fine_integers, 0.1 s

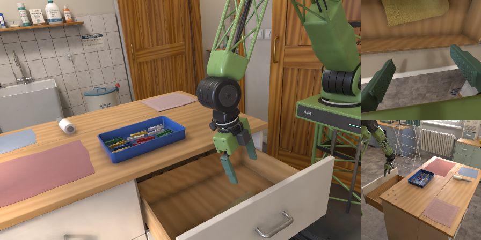R 729 111 876, -24 11 -96, -93 -29 20, 102. Base. Camera 1146 568 1284, -42 -83 -37, -87 48 -10
72854,11061,87623,24435,-18345,-4082,10164,0,0,0

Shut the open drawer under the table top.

74492,12632,88671,23273,-20366,-4658,10164,2,3,0
